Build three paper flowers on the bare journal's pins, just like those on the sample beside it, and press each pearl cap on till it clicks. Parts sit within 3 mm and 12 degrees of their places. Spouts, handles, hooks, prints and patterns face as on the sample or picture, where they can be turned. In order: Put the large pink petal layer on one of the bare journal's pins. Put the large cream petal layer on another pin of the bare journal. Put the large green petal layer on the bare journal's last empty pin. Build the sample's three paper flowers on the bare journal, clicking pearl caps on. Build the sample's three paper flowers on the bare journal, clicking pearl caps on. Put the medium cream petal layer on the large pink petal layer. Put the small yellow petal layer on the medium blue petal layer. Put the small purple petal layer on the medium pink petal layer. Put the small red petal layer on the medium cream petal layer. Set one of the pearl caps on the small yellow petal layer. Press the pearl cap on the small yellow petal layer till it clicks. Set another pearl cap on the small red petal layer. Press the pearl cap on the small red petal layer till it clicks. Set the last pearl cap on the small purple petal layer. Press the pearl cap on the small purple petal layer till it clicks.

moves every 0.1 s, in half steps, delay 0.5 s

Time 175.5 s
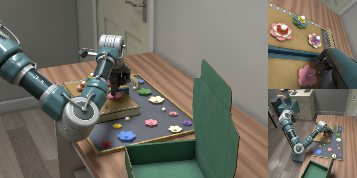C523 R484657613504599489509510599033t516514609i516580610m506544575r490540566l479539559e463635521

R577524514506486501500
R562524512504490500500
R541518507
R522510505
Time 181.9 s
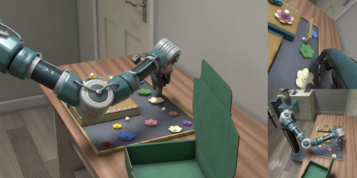C523 R521661620501600500487500599027t516518606i516575607m506544574r490540566l478539559e472629540

R498512495502524501500
R498516495500520500500
R497514497500514500500
R498510499
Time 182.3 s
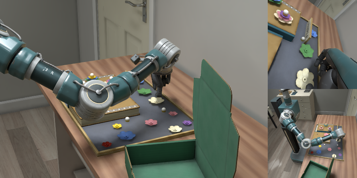C523 R521661620501600500489500599029t516516607i516577608m506544574r490540566l478539559e472629539

R496506500
hold
hold
hold
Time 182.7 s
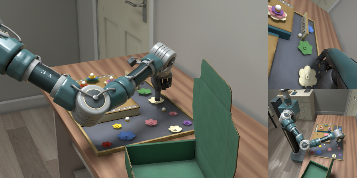C523 R521664619500600500503500600034t515513609i515580611m506544574r490540566l478539559e470632536

R499500502
R499504502
R497508501
R496512500
R497510501
R497510501
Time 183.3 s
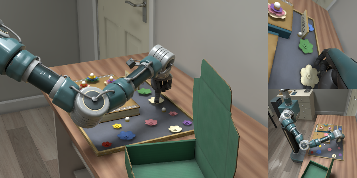C523 R521665619500600500505500600034t515513609i515580611m506544574r490540566l478539559e469633535

R497508501
R497508501
R497508501
R498508499
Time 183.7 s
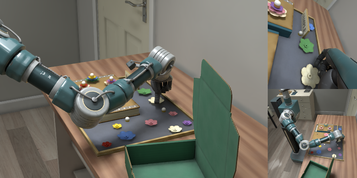C523 R521667619500600500505500600034t515513609i515580611m506544574r490540566l478539559e468633535

R498508499
R497498501
hold
hold
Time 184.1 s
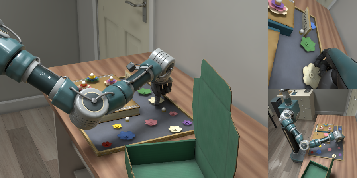C523 R521669619500600500505500600034t515513609i515580611m506544574r490540566l478539559e468634535

hold
hold
hold
R499496497499498502500
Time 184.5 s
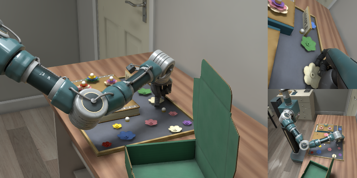C523 R521670619500600501505499600034t515513609i515580610m506544574r490540566l478539559e468634535

R499494497
R498494499
hold
R497496501
Rt501504498i501498497
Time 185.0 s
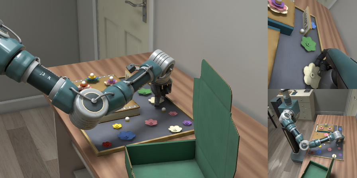C523 R521669619500600500505500600034t515513609i515580611m506544574r490540566l478539559e468634535

Rt500502500i500499500
Rt500502499i500499500m500500498r500500498l501500499
Rt500503498i500497498m501500500r499500500l501500500
Rt500501500i500498499m500500499r500500499l500500499
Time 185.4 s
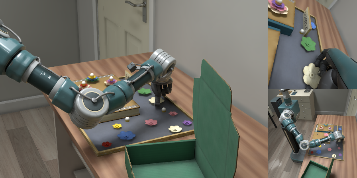C523 R521669618499600500504500600034t515513609i515580611m506544574r490540566l478539559e468634536

Rm500500499r500500499l500500499
Rm500500498r500501498l500500498
Rt500501499i500499499m500500498
Rr500500498
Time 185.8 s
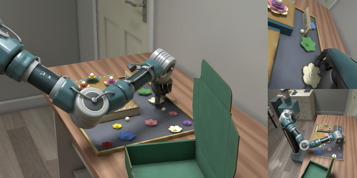C523 R521669618499600500504500600031t516515608i515579610m506544573r490540565l479539559e468634536

Rm500500499r500500499
hold
R496498500l500501499
R497496501
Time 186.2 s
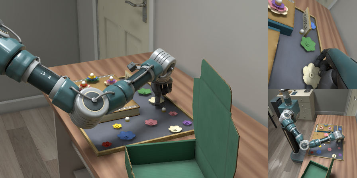C523 R521669618499600500504500600031t515515609i516578609m506544572r490541564l479539558e468634536

R497492501
R497486501
R497478501t500502499i500498499
R498472499
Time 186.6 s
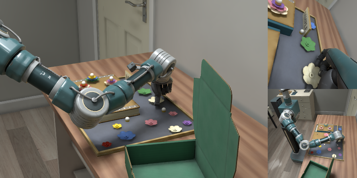C523 R521669618499600500504500600030t516516607i516578608m506544571r490541563l479539557e468634536

R497470501t500502499i500498499
R497474501i500498500
R497482501
Rt501501500
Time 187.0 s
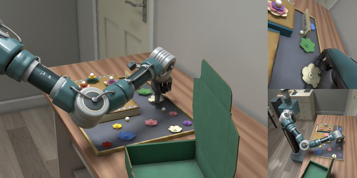C523 R521667618499600500504500600029t516516607i516577608m506544571r490541563l478540556e469633536

hold
Rl501500501
R495498502m500500501r500500501
R481498498i500501500
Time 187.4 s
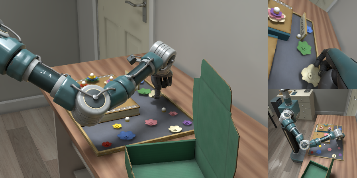C523 R521662618499600500504500600026t516519606i516575607m506544571r490541563l478540556e470632535

R466494494t500499500r500500501l500499501
R443486486m500500501
R424476480497502501500r500500501
R407468477m500500501l500500501
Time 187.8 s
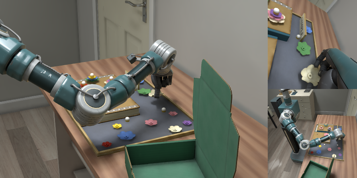C523 R521661618499600500504500600025t516519606i516574607m506544571r490541563l479540557e470631535

R403462477497502501500
R400460478499504502500
R401460477499504502500
R401462477497504501500
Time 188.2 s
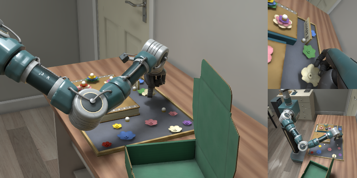C523 R513659616500600500504500600026t517519606i516575607m506544572r490541564l479539558e468633531

R401466477
R399474478497502503500
R399482478498504504500
R405494478
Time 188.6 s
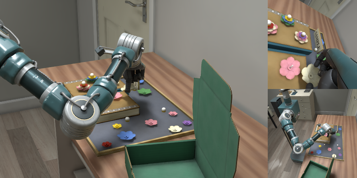C523 R493652611499600499507501600026t517518606i516575607m506544573r490541565l478539559e464633520

R419506480
R445514487497500501500
R467512495
R485508500
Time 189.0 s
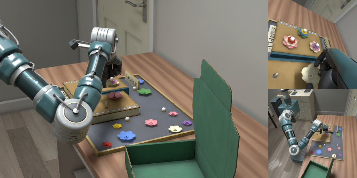C523 R473646605499600497509503600026t517518606i516575607m506544573r490541565l478539559e460632511

R494504499
hold
hold
hold
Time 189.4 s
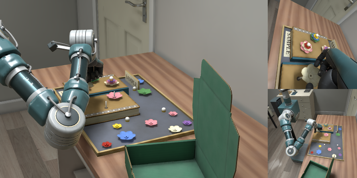C523 R459647601498600497510504599026t517518606i516575607m506544573r490541565l478539559e456632505

R495508502503500503500
R495518502507500505500
R496526500508500506500
R498524499507500505500
